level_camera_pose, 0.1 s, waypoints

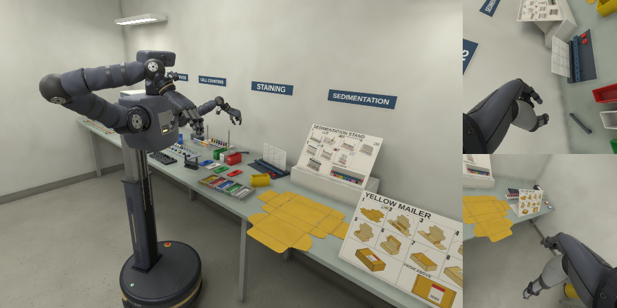R -155 245 882, 0 100 0, 94 0 -34, 96, tips 15 -12 123, 21 106 124, 4 106 125, -13 107 122, -28 104 102. L 55 482 1906, 22 89 40, -94 8 34, 13, tips 15 -27 124, 15 -67 125, 6 -43 74, -10 -40 66, -21 -39 59. Base. Camera 777, 1 36 93, 100 -2 0
R461561471500600500594500466096t500500500i500500500m500500500r500500500l500500500 L514620727522589540406508534013t500500500i500500500m500500500r500500500l500500500 B500500500

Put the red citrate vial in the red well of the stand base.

R461561470 L514620726522589540406508534013r500499499 B500500432
